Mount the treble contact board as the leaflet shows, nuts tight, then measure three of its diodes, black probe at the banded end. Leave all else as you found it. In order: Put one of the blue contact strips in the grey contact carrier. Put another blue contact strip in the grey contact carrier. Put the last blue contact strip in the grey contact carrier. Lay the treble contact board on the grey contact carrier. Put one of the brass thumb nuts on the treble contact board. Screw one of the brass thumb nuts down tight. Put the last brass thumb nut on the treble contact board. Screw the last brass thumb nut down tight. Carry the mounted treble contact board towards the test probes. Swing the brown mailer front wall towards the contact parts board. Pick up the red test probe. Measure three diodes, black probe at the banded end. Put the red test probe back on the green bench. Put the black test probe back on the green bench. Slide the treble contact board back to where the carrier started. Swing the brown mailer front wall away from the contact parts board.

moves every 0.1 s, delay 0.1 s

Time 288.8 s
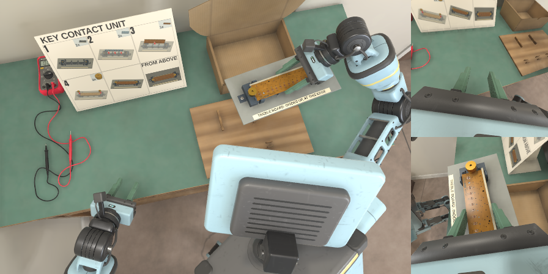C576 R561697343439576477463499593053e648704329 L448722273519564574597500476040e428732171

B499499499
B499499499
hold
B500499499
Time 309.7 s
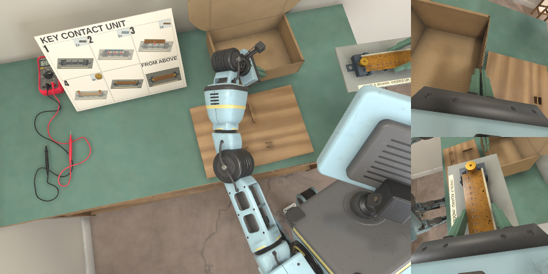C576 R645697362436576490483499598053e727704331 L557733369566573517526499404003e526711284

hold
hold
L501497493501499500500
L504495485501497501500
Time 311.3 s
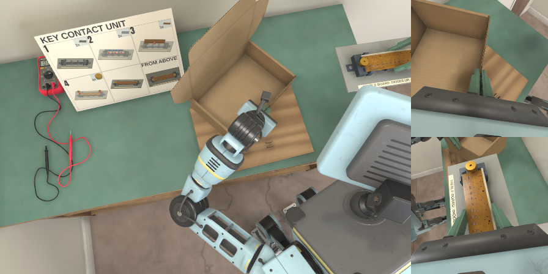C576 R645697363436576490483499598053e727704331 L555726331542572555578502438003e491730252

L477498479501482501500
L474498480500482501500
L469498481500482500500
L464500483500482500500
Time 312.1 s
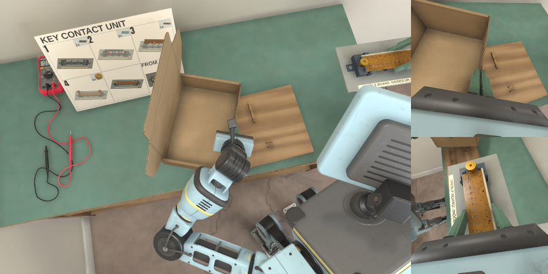C576 R645697362436576490483499598053e727704331 L525726318509572568599502485003e481729231

L446505491501486501500
L447506491500488501500
L449508492500490501500
L452509493500492501500
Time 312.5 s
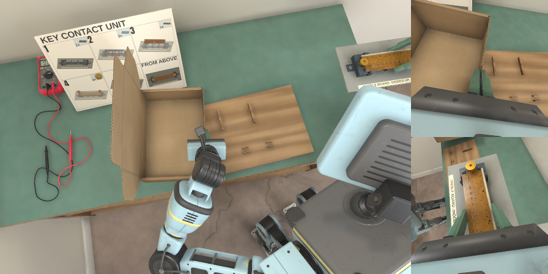C576 R645697362436576490483499598053e727704331 L502729314495572569600502506003e478729217

L452509493500493501500
L454509493500494501500
L458510493500496501500
L463509494501497501500
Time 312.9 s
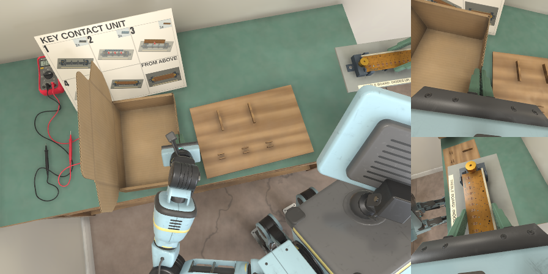C576 R645697362436576490483499598053e727704331 L479735311488572568599503515003e478729205

L467507495501497501500
L472506495500497501500
L478505496
L483504497500498500500
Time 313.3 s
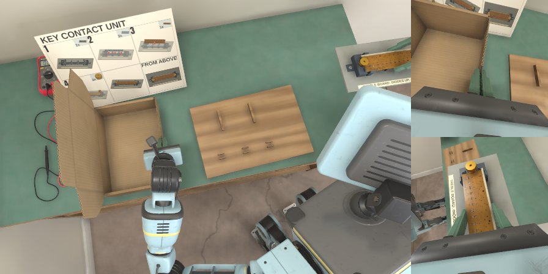C576 R645697362436576490483499598053e727704331 L467738310485572568598503519003e478729201

L491502497
L497500498500500501500
hold
L500499499500500501500
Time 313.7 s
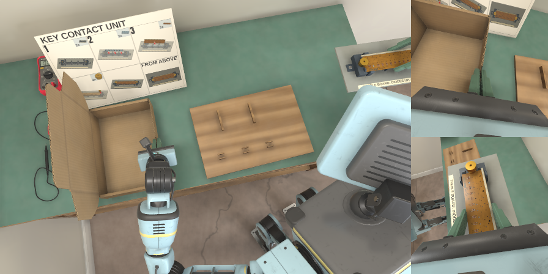C576 R645697362436576490483499598053e727704331 L464738309485572567598503519003e478729201

hold
L500501498e499496499
L500504498
L500505499500500501500
L500504499
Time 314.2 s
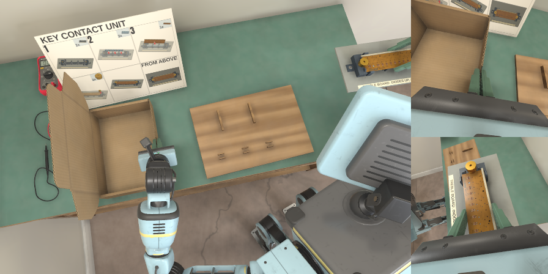C576 R645697362436576490483499598053e727704331 L464739309485572567598503520003e478728200

L500505499
L500505498
L499505498
L499504499
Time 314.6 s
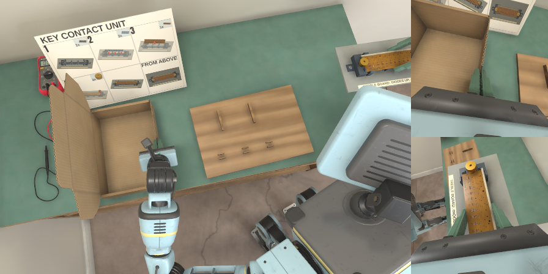C576 R645697363436576490483499598053e727704331 L465742309484572567598503520003e478729200

L500505499
L500499499
hold
hold
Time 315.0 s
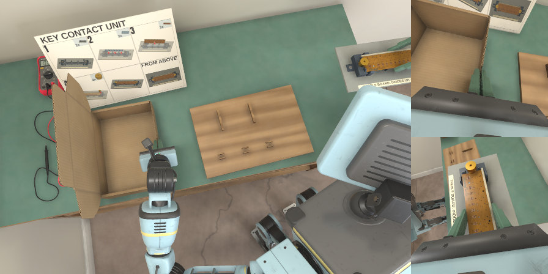C576 R645697363436576490483499598053e727704331 L465743309484573567598503519003e478729200

hold
hold
hold
L500500499500500500527
hold
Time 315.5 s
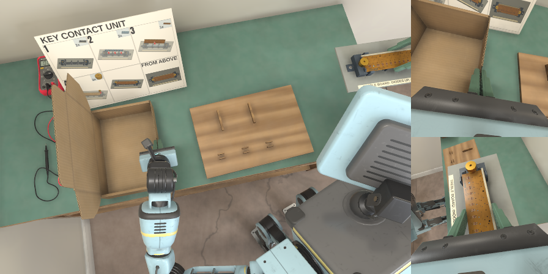C576 R645697362436576490483499598053e727704331 L464743309484573567598503520007e478729200

hold
hold
L500499499501500500506
L500495499
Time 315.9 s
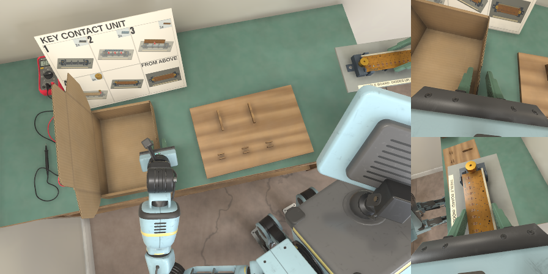C576 R645697362436576490483499598053e727704331 L465743309484573567598503520036e478729200

L500490498500500500500
L500479498
L500469499
L500464499
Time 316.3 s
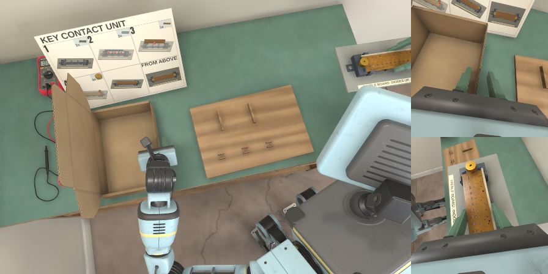C576 R645697362436576490483499598053e727704331 L465734309484572567598503520036e477727202

L500465499
L500476499
L500490499
hold
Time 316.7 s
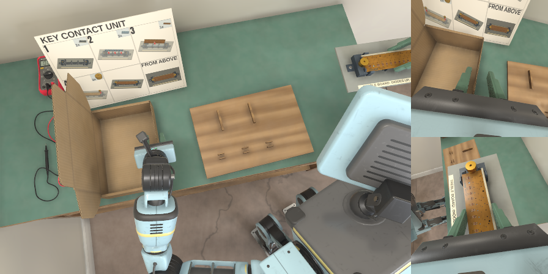C576 R645697362436576490483499598053e727704331 L465724310484573567598503519036e476724206

hold
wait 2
L499501498
hold
hold
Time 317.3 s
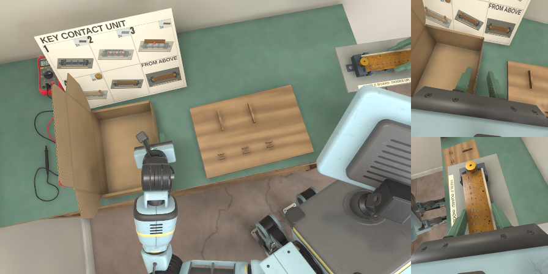C576 R645697362436576490483499598053e727704331 L465724309484573567598503520036e476724206

R494500506
R487507513
R480513520
R476516523500499501500 L499500499
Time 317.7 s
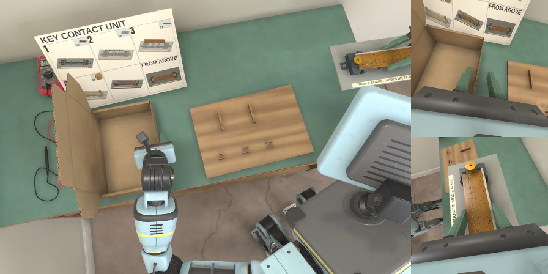C576 R641701367436576490483498598053e725705333 L465724309484572567598503520036e476724206

R474517525
R475517525
R475517525500500501500
R474516525
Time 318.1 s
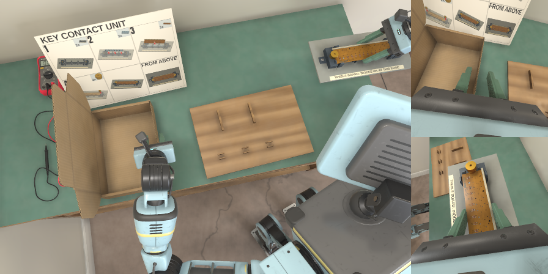C576 R628713379436576489481499598053e715709342 L464724309484573567598503520036e476724206

R474516525
R474516524500500501500e476505515
R475516524500499501500e474503515
R475515524
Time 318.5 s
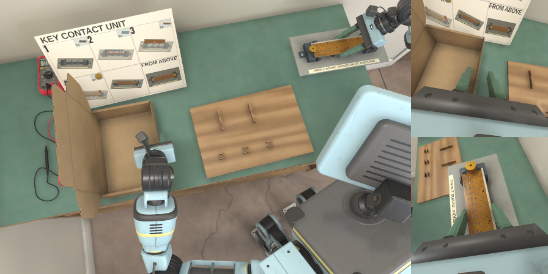C576 R617723389437576488480500598053e706712348 L464725309484573567598503520036e476724206

R477516522
R480517518
R484517515
R487516513
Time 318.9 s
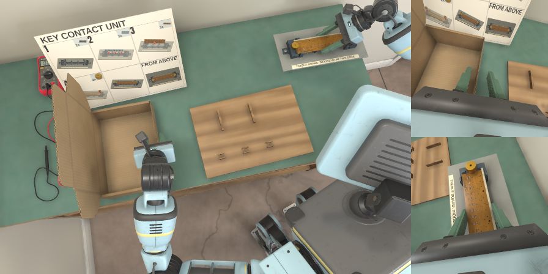C576 R606736400436576488480499598053e693716353 L464725309484573567598503520036e476724206

R490515510
R491514507
R493512505
R495507505
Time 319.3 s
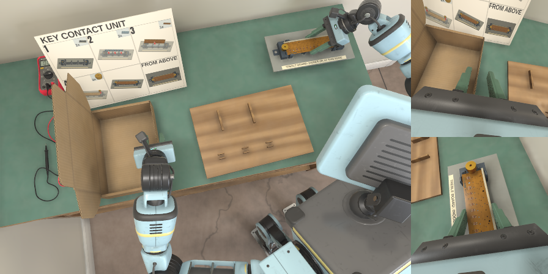C576 R601747404436576488480499598053e687720355 L464725309484573567598503520036e476724206

R498500502
R501494499500500501500
hold
hold
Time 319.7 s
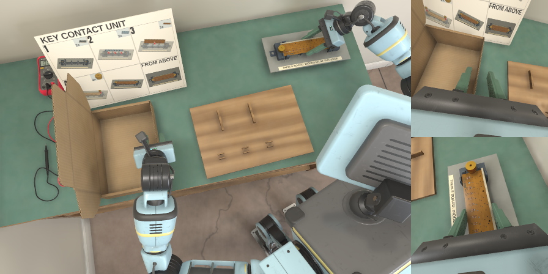C576 R601749405437577488480499598053e686721355 L464725309484573567598503519036e476724206

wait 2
R501489499
R501488499
R501488499
hold
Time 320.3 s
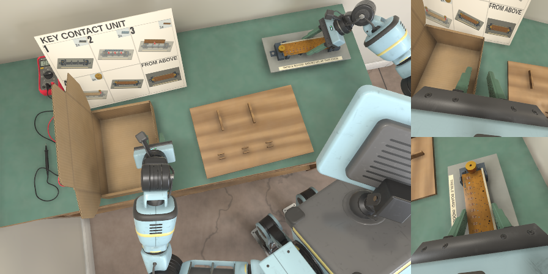C576 R601749405437577487480500598053e686721355 L464725309484573567598503519036e476724206

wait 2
R501492500
R501495500
R501497499
R501496499
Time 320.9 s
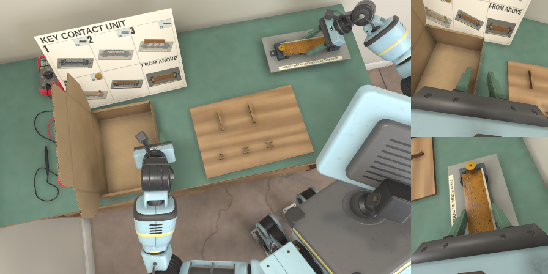C576 R600749405437576487480499598053e686721355 L464725309484573567598503520036e476724206

R502495499
R502496499
R502497499
R501496499
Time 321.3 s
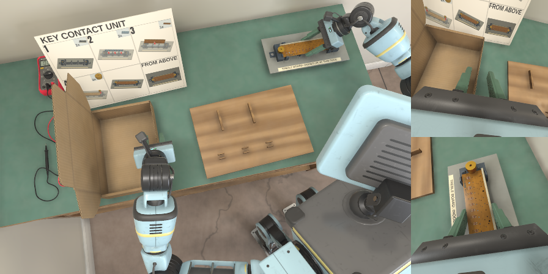C576 R600752405437576488480499598053e686722355 L464725309484573567598503519036e476724206

R501496499
R501496499
R501496499
R501497499501499501500
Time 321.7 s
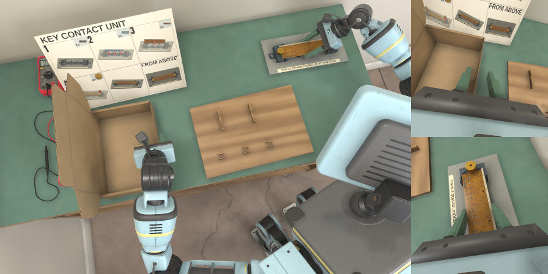C576 R600754405437576487480500598053e686723354 L464725309484573567598503519036e476724206

R501500499
R501502499
R502494500500500501500
hold
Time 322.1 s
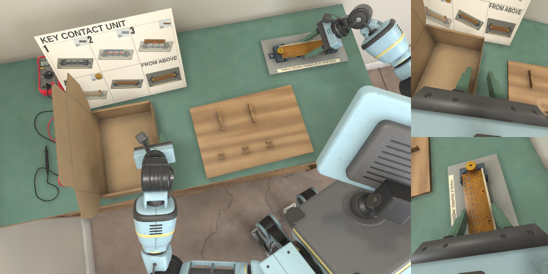C576 R600754405437576487480500598053e686723355 L464724309484572567598503520036e476724206

R501494499
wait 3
R501495499501499501500
R500502499501499500522
hold
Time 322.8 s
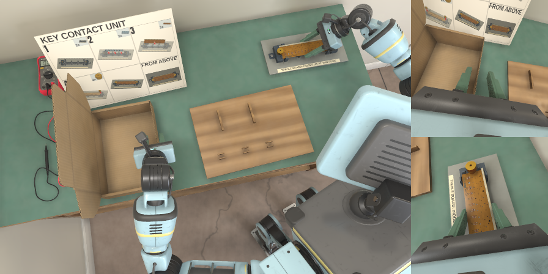C576 R600754405437576487480500598053e686723354 L464725309484573567598503519036e476724206

hold
hold
hold
hold
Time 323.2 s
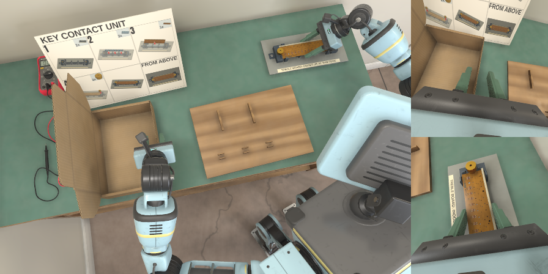C576 R600754405437576487480499598060e685723355 L464724309484572567598503519036e476724206

R500502500
hold
R500499500
R501491500
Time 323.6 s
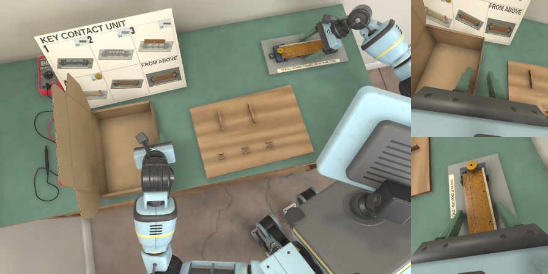C576 R600754405437576487479499598075e685723354 L464724309484572567598503520036e476724206

R501481499 L501499500
R503473495 L507494497
R505468492 L513488495
R508463487 L516485494
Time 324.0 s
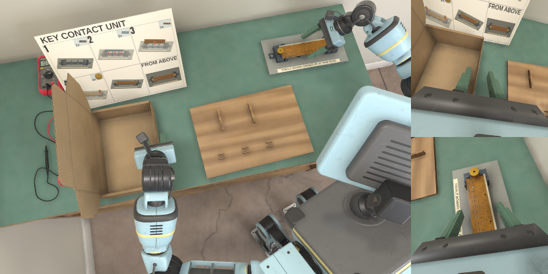C576 R601745403437577487479499598075e687719355 L466723308484572567598503520036e476723206

R511461483 L516485494
R511463483 L516485495
R510466484500500500500 L516485495
R508473487 L515486495
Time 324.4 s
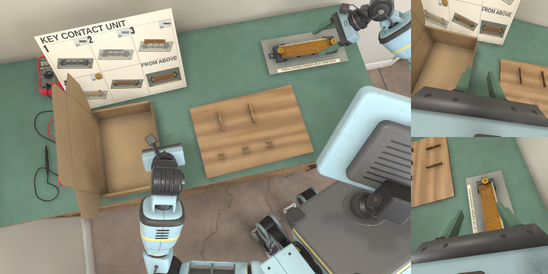C576 R606729397437577488479499598075e693714353 L474716306484572567598503520036e476721207

R506479490 L513488495
R503489495 L509492497
R501497499
hold
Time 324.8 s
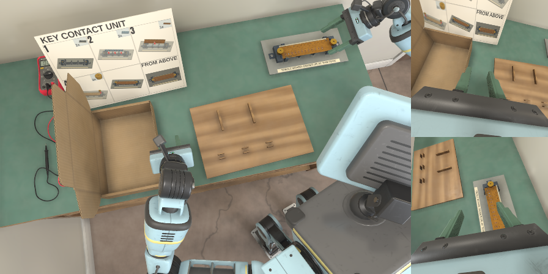C576 R608721393437577488479498598075e694712353 L478712304484572567598503520036e476719207

R500500500
hold
hold
R500501501
R501503501 L500500501
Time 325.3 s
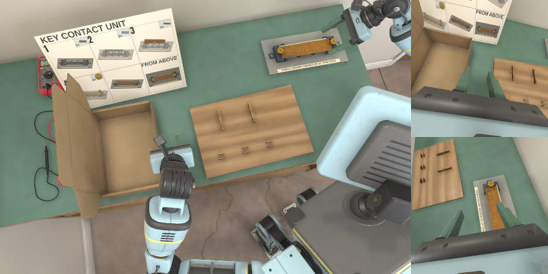C576 R608721393437577488479499598075e694712353 L478712304484572567598503519036e476719208

R501503501
hold
hold
hold
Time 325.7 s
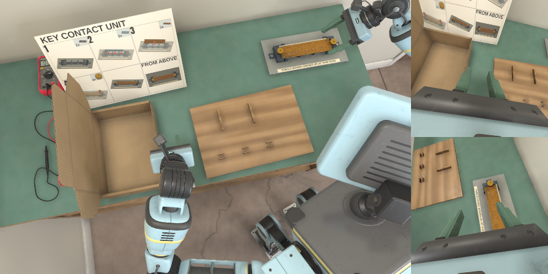C576 R608722393437577488479499598075e695712353 L478712305484572567598503519036e476720208

hold
hold
hold
hold
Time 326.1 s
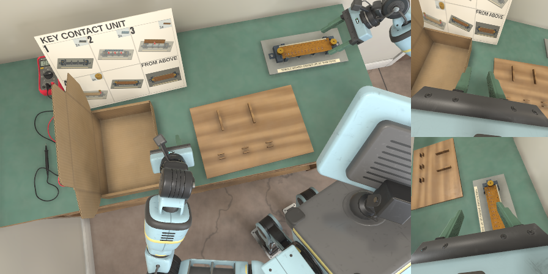C576 R608722393437577488479499598075e695712353 L478712305484572567598503519036e476720208

hold
hold
hold
hold
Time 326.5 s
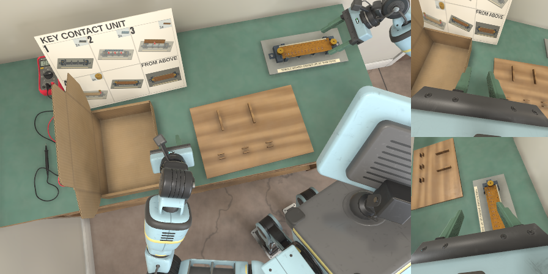C576 R608722393437577488479499598075e695712353 L478712305484572567598503519036e476720208

done
